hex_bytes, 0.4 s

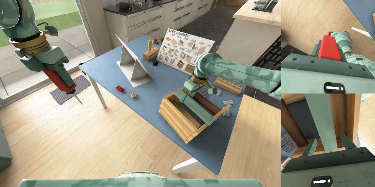R 253 452 351, -5 100 -3, -84 -6 -54, 76. L -273 258 273, 2 100 1, 96 -2 -26, 42. Base. Head 0 50. Camera 635, 0 77 64, 100 0 0

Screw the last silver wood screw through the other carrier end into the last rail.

7FC80486D8008008004E2800800800800800800B5E800800800800800
